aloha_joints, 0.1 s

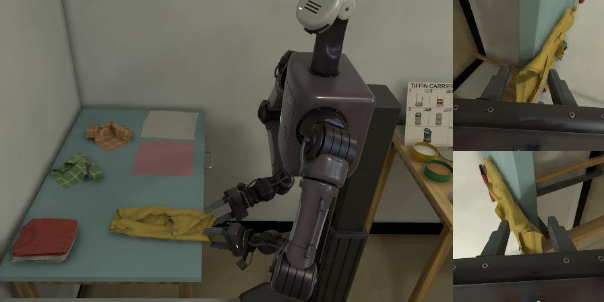R joints 9 36 -100 99 70 -16 -53, 333 -52 863, 89 29 -35, -37 2 -93, 54. L joints 20 39 -112 100 70 -17 -47, 333 51 864, 85 -39 -35, 37 -2 93, 55. Torso joints 848. Base. Camera 343 997 1868, -4 -82 -57, -100 2 4
[0.347, 0.675, -1.961, 1.745, 1.215, -0.302, -0.825, 0.50, 0.157, 0.630, -1.749, 1.728, 1.225, -0.279, -0.922, 0.49, 0.848, 0.000, 0.000, 0.000]

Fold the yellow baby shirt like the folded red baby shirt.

[0.365, 0.668, -1.944, 1.739, 1.185, -0.320, -0.814, 0.50, 0.175, 0.625, -1.729, 1.724, 1.193, -0.297, -0.912, 0.49, 0.847, 0.000, 0.000, 0.000]
